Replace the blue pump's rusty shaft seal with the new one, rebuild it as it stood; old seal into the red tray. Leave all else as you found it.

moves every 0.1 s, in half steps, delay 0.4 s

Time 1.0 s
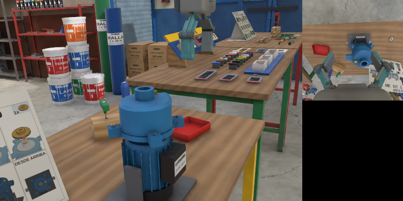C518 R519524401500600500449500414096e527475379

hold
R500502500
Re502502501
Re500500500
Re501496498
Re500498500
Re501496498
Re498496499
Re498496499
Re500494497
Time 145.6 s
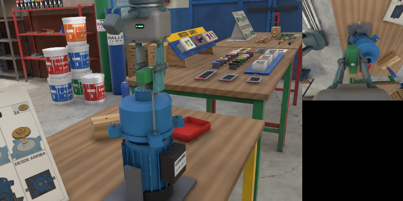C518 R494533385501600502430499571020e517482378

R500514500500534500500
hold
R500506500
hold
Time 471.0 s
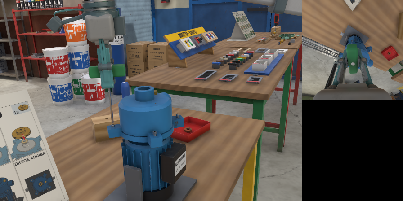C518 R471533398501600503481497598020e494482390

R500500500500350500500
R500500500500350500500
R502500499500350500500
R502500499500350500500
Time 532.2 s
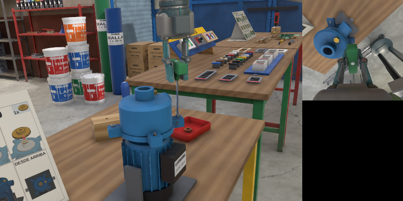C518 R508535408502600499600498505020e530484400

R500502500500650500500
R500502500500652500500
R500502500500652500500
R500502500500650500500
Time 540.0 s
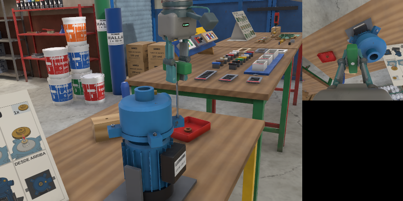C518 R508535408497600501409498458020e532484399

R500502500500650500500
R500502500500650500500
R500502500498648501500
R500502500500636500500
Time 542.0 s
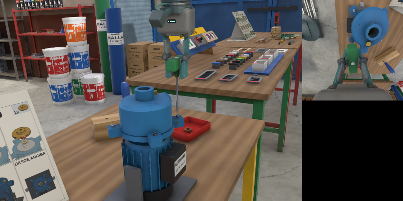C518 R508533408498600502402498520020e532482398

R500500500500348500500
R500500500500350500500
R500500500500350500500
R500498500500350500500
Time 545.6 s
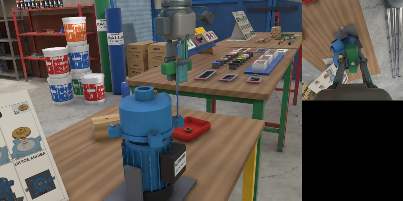C518 R508535408499600498540499408020e532484400

R500502500497650499500
R500502500497650499500
R499502498497650499500
R499502498500650500500
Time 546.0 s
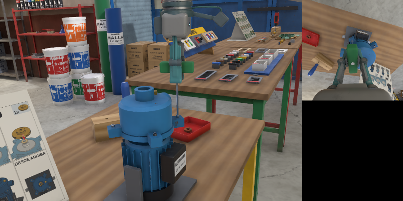C518 R508535408497600500454499411020e532484399

R499502498500652500500
R500502500500652500500
R500502500498650501500
R500502500498650501500
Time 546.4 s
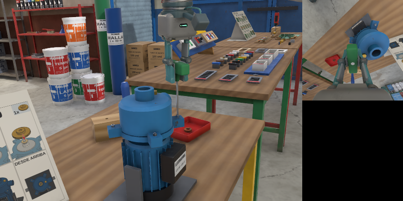C518 R508535408498600502402498479020e532484398

R500502500498650501500
R500502500500648500500
R500502500500636500500
R500500500500616500500
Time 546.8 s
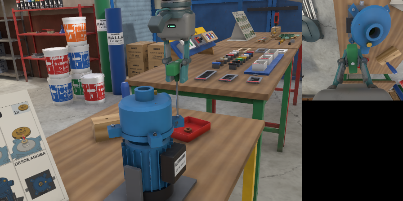C518 R508535408500600503422498562020e531484398

R500492500500578500500
R500484500500534500500
R500482500500476500500
R500488500500424500500
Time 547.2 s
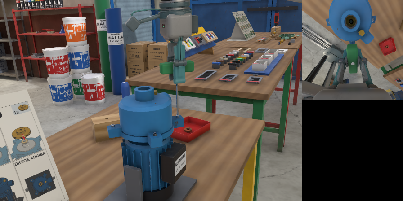C518 R508535408502600502494498600020e530484398

R500496500500386500500
R500498500500366500500
R500500500500356500500
R500500500500352500500
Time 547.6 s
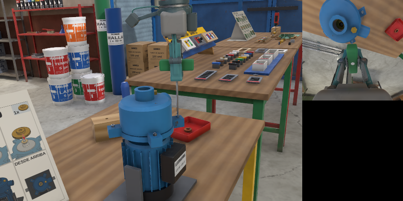C518 R508533408502600502507498600020e530482398

R500500500500350500500
R500500500500350500500
R500498500500350500500
R500500500500350500500
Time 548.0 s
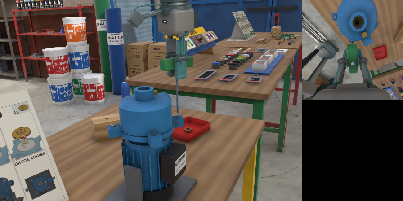C518 R508533408500600503435498576020e531482398

R500500500500350500500
R500500500500348500500
R500500500500348500500
R502500499500350500500
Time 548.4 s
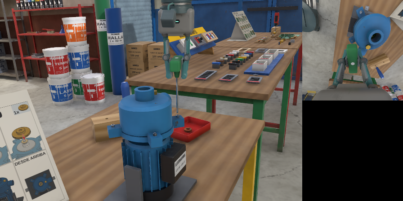C518 R508533408498600502400498499020e532482399

R502500499500350500500
R500498500500350500500
R500498500500350500500
R500500500500350500500
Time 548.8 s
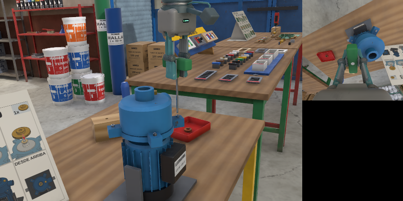C518 R508533408497600499438498422020e532482400

R500500500500350500500
R500500500500348500500
R500500500501348502500
R500500500501348502500
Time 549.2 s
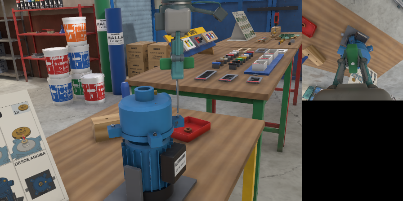C518 R508533408499600497521498402020e531482401

R500498500500350500500
R498498501500350500500
R498500501500350500500
R500504500500352500500
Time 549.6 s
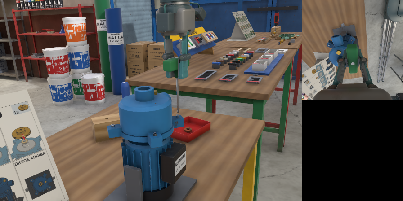C518 R508533408501600497589498455020e530482401

R500506500500368500500
R500506500500392500500
R500510500500432500500
R500512500500466500500
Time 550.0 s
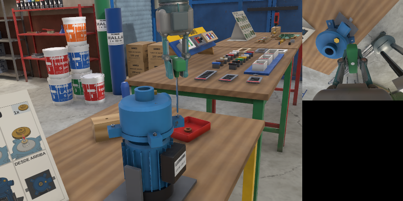C518 R508533408502600499592498540020e529482400

R500512500
hold
hold
R500502500500500500500
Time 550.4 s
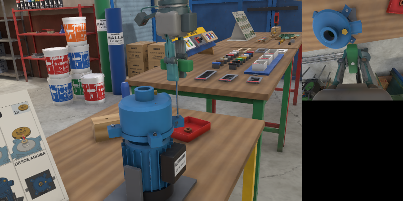C518 R508535408503600500555498583020e529484399

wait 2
R500502500500534500500
R500502500500572500500
R500502500500610500500
R500502500500632500500
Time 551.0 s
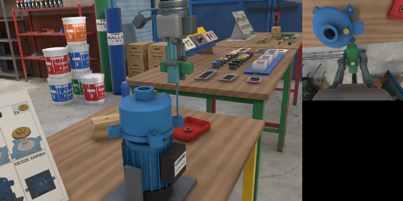C518 R508535408503600501552498585020e529484399

R500502500500642500500
R500502500500648500500
R502502499500650500500
R502502499500650500500
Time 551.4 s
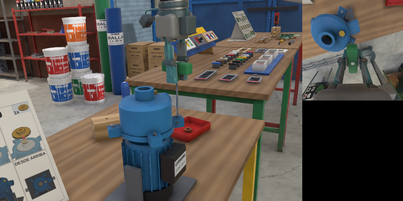C518 R508535408502600500583498555020e529484400

R502502499500650500500
R500502500499650498500
R500502500499650498500
R500502500499650498500
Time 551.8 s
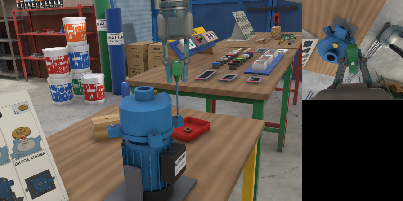C518 R508535408501600498596499472020e531484400

R502502499500652500500
R501502497500652500500
R501502497500650500500
R499502498497650499500
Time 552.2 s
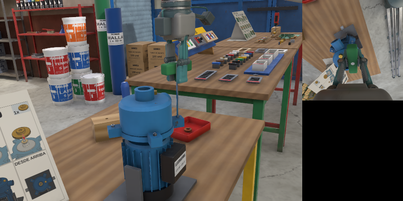C518 R508535408499600498540499408020e532484400

R500502500497650499500
R500502500497650499500
R499502498500650500500
R499502498500650500500
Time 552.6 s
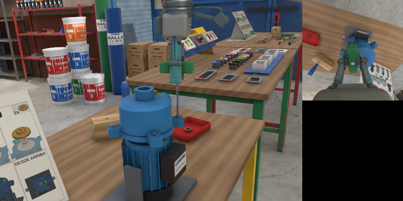C518 R508535408497600500454499411020e532484399

R499502498500650500500
R500502500498650501500
R500502500498652501500
R500502500498652501500
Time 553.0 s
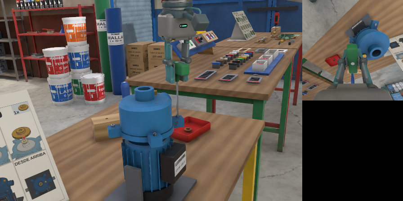C518 R508536408498600502402498479020e532484398

R500502500500650500500
R500502500500648500500
R500502500500636500500
R500500500500616500500
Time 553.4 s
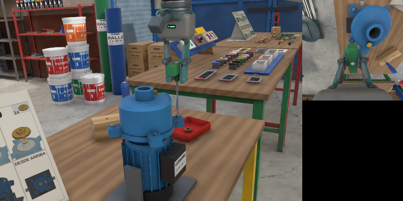C518 R508536408500600503422498562020e531484398

R500492500500578500500
R500484500500534500500
R500482500500476500500
R500482500500426500500
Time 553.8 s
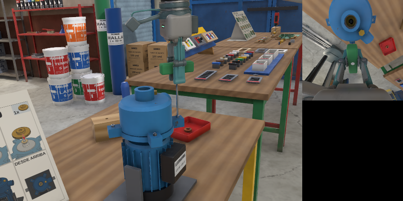C518 R508536408502600502494498600020e530484398

R500494500500386500500
R500500500500364500500
R500500500500354500500
R500498500500352500500
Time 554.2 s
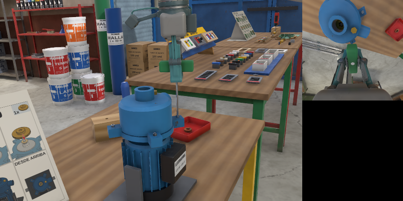C518 R508534408502600502507498600020e530482398

R499500498500350500500
R500500500500350500500
R502500499500350500500
R500500500500350500500
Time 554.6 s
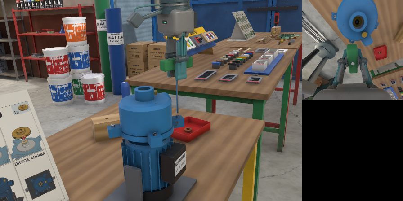C518 R508533408500600503435498576020e531482398

R500500500500350500500
R500498500500350500500
R502498499500350500500
R502500499500348500500
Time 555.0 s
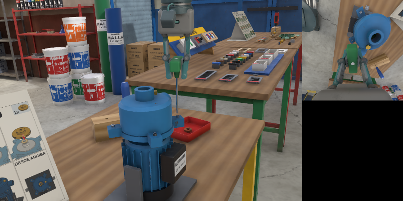C518 R508533408498600502400498498020e532482398

R500500500500348500500
R500500500500350500500
R500500500500350500500
R500500500502350499500
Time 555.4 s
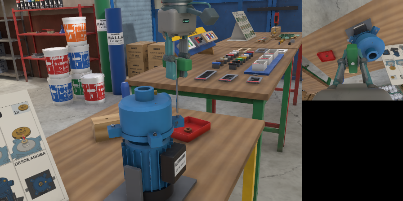C518 R508533408497600500438498422020e532482399

R500500500502350499500
R500500500500350500500
R500498500500348500500
R500498500500348500500
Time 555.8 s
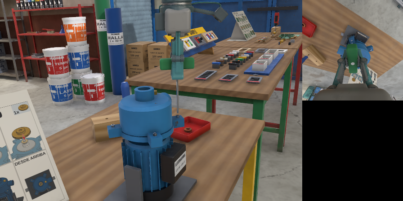C518 R508533408498600498521498402020e532482400

R500498500500350500500
R500500500500350500500
R498502501500350500500
R498504501500352500500
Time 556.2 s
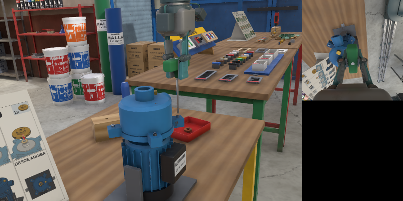C518 R508533408501600498589498454020e530482400

R500504500500368500500
R500506500500392500500
R500510500500432500500
R500514500500466500500
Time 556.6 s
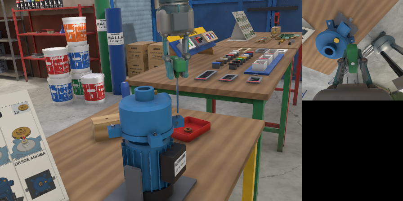C518 R508533408502600499592498540020e529482400

hold
hold
R500502500
hold
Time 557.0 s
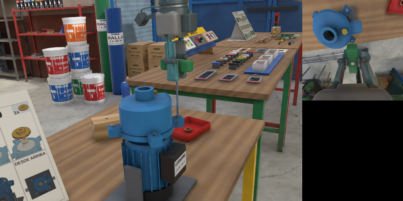C518 R508535408503600501555498583020e529484399

hold
R500506500500534500500
R500508500500570500500
R500508500500608500500
R500508500500632500500
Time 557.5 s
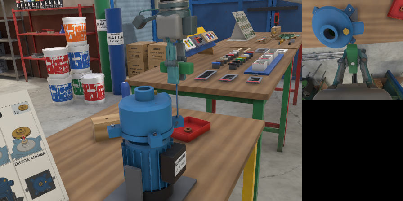C518 R508536408503600501553498585020e529484399

R500508500500644500500
R500508500500650500500
R500508500500652500500
R500508500499652498500
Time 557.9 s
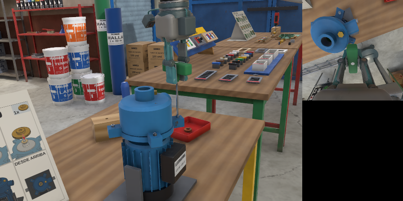C518 R508536408502600500588498547020e529484400

R500508500499652498500
R502508499499652498500
R502508499500652500500
R502508499500652500500
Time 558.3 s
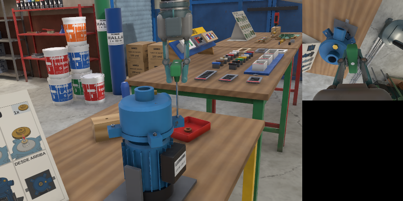C518 R508536408501600498593499463020e530484400

R502508499499652498500
R500508500497652499500
R499508498497652499500
R499508498499652498500
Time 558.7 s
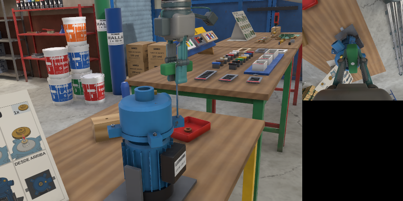C518 R508536408498600498530499405020e532484400

R499508498499652498500
R499508498497652499500
R499508498498652501500
R499508498498652501500
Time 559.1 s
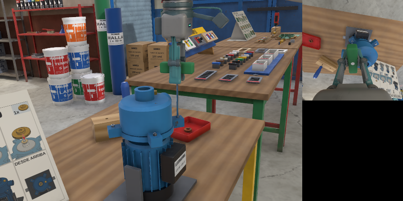C518 R508536408497600500445498416020e532485399

R499508498500652500500
R499508498498652501500
R500508500498652501500
R500508500498652501500
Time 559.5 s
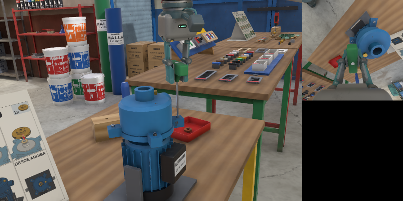C518 R508536408498600502401498489020e532485398

R498508501498654501500
R498508501498650501500
R498508501500638500500
R500508500500618500500
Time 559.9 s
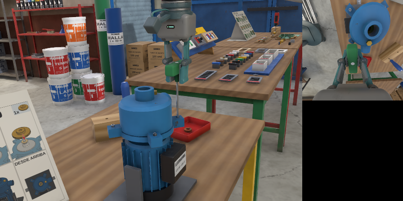C518 R508536408500600503428498570020e531485398

R500508500500580500500
hold
hold
hold
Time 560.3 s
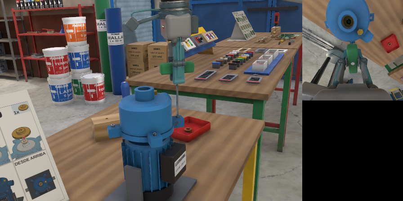C518 R508536408502600502501498600020e530484398

hold
hold
R500486500
R500460500
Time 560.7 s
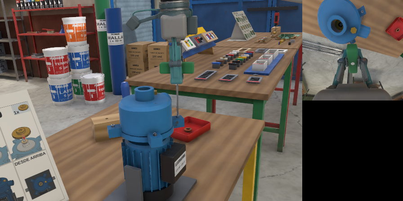C518 R508536408502600502519498598020e530484399

R500426500
R499398503501498502500
R486410520500486500500
R468428544500472500500
R450458573501454502500
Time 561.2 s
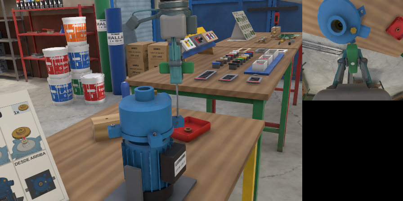C518 R508533408503600501519498598020e530480399

R438484592502440503500
R429512604504432502500
R429528607504428502500
R432542605504428502500
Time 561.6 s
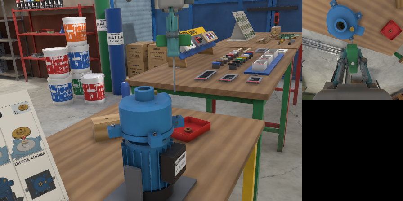C518 R505518413502600502509498600020e525468404

R434552601504428502500
R433560600506428503500
R435562599506428503500
R435564599506428503500
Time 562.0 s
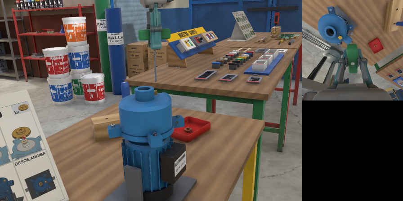C518 R493520430499600503470496595020e514470420

R437564598505428501500
R437564598507428500500
R436564596507428500500
R434564597507428500500
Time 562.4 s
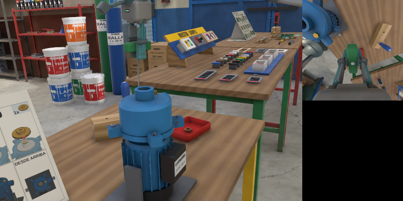C518 R482530447496600505433493574020e505479434

R435564599507428500500
R437564598507428500500
R436564596508430502500
R439564594507432500500
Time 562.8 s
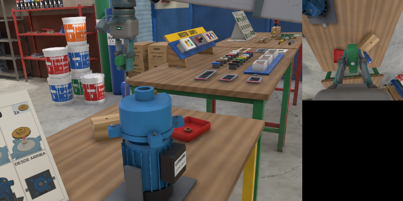C518 R471541463493600506409491540020e495489449

R442562587509434499500
R456560568507444500500
R471552545507458500500
R485534523504474500500
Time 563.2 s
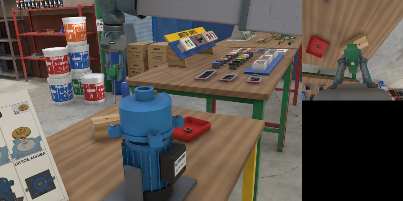C518 R460552480490599507400490499020e486499465

hold
hold
hold
hold
